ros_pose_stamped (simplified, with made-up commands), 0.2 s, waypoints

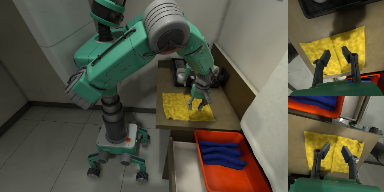R 509 -133 872, -1 0 -100, -100 1 1, 35. L 510 81 873, 2 1 -100, 100 -1 2, 35. Base. Camera 287 -686 1400, -7 76 -64, 100 8 -1
right_pose: {position: {x: 0.5090, y: -0.1332, z: 0.8716}, orientation: {x: 0.703, y: -0.711, z: -0.002, w: 0.003}}
right_gripper: {position: 0.0349}
left_pose: {position: {x: 0.5105, y: 0.0809, z: 0.8726}, orientation: {x: 0.709, y: 0.705, z: 0.010, w: 0.005}}
left_gripper: {position: 0.0345}
base: {forward: 0.0000, left: 0.0000, turn_left: 0.000}

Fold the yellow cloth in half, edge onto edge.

right_pose: {position: {x: 0.5191, y: -0.1347, z: 0.8719}, orientation: {x: 0.704, y: -0.711, z: 0.000, w: 0.001}}
left_pose: {position: {x: 0.5209, y: 0.0784, z: 0.8729}, orientation: {x: 0.709, y: 0.705, z: 0.001, w: 0.001}}
base: {forward: 0.0002, left: 0.0000, turn_left: 0.000}
